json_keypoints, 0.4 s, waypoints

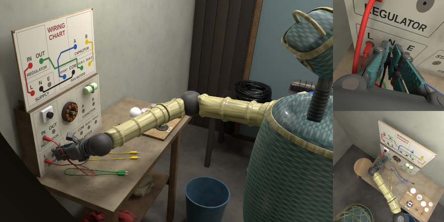R 924 181 83, 88 10 -47, 11 -99 1, 11. Camera 15 937 907, 43 -77 -48, -86 -51 5
{"arm": {"points": [818.4, 169.3, 139.0, 922.0, 196.5, 82.7, 925.5, 165.8, 82.9]}}

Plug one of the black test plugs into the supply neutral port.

{"arm": {"points": [825.2, 169.8, 139.3, 929.7, 191.8, 83.7, 932.1, 171.7, 83.8]}}
